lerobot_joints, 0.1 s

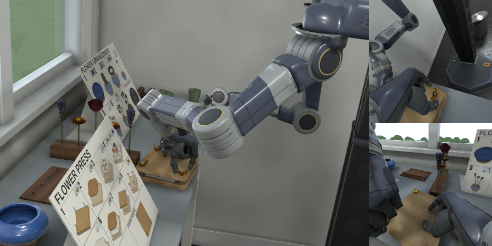R joints -15 3 -1 91 29 -52 10, 456 21 57, -8 56 -82, 99 16 2, 16, tips 18 25 123, 17 69 125, 6 44 72, -9 40 64, -21 39 58. L joints 44 58 -95 78 97 -80 -94, 393 119 70, 0 0 -100, 59 81 0, 23, tips 15 -21 125, 15 -74 125, 6 -44 74, -10 -40 66, -21 -39 60. Torso joints 656. Base. Camera 73 1392 730, 23 -90 -37, -96 -28 9
{"right_j1.pos": -15.2, "right_j2.pos": 3.1, "right_j3.pos": -1.4, "right_j4.pos": 90.8, "right_j5.pos": 28.6, "right_j6.pos": -51.6, "right_j7.pos": 9.7, "right_grip.pos": 17, "right_thumb_x.pos": 18.4, "right_thumb_y.pos": 25.2, "right_thumb_z.pos": 123.2, "right_index_x.pos": 16.6, "right_index_y.pos": 69.2, "right_index_z.pos": 124.7, "right_middle_x.pos": 6.5, "right_middle_y.pos": 43.9, "right_middle_z.pos": 72.0, "right_ring_x.pos": -9.4, "right_ring_y.pos": 40.1, "right_ring_z.pos": 63.9, "right_little_x.pos": -20.9, "right_little_y.pos": 39.0, "right_little_z.pos": 57.7, "left_j1.pos": 43.8, "left_j2.pos": 58.1, "left_j3.pos": -94.7, "left_j4.pos": 78.3, "left_j5.pos": 97.0, "left_j6.pos": -80.4, "left_j7.pos": -94.1, "left_grip.pos": 24, "left_thumb_x.pos": 15.2, "left_thumb_y.pos": -20.7, "left_thumb_z.pos": 124.5, "left_index_x.pos": 14.8, "left_index_y.pos": -73.6, "left_index_z.pos": 125.2, "left_middle_x.pos": 6.1, "left_middle_y.pos": -43.9, "left_middle_z.pos": 73.8, "left_ring_x.pos": -9.6, "left_ring_y.pos": -39.9, "left_ring_z.pos": 65.9, "left_little_x.pos": -21.4, "left_little_y.pos": -39.1, "left_little_z.pos": 59.6, "t1.pos": 656.1, "forward.pos": 0.0, "left.pos": 0.0, "turn_left.pos": 0.0}

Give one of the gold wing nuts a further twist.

{"right_j1.pos": -15.5, "right_j2.pos": 2.5, "right_j3.pos": -1.7, "right_j4.pos": 89.6, "right_j5.pos": 28.0, "right_j6.pos": -51.0, "right_j7.pos": 9.7, "right_grip.pos": 0, "right_thumb_x.pos": 16.3, "right_thumb_y.pos": 37.2, "right_thumb_z.pos": 120.6, "right_index_x.pos": 17.3, "right_index_y.pos": 56.0, "right_index_z.pos": 121.7, "right_middle_x.pos": 6.5, "right_middle_y.pos": 43.9, "right_middle_z.pos": 69.2, "right_ring_x.pos": -9.4, "right_ring_y.pos": 40.1, "right_ring_z.pos": 61.0, "right_little_x.pos": -20.0, "right_little_y.pos": 39.0, "right_little_z.pos": 54.8, "left_j1.pos": 43.6, "left_j2.pos": 58.2, "left_j3.pos": -94.6, "left_j4.pos": 78.2, "left_j5.pos": 97.0, "left_j6.pos": -80.5, "left_j7.pos": -94.0, "left_grip.pos": 24, "left_thumb_x.pos": 15.1, "left_thumb_y.pos": -20.9, "left_thumb_z.pos": 124.5, "left_index_x.pos": 14.5, "left_index_y.pos": -73.7, "left_index_z.pos": 125.2, "left_middle_x.pos": 6.0, "left_middle_y.pos": -43.9, "left_middle_z.pos": 73.5, "left_ring_x.pos": -9.6, "left_ring_y.pos": -39.8, "left_ring_z.pos": 65.8, "left_little_x.pos": -21.2, "left_little_y.pos": -39.1, "left_little_z.pos": 59.7, "t1.pos": 655.4, "forward.pos": 0.0, "left.pos": 0.0, "turn_left.pos": 0.0}
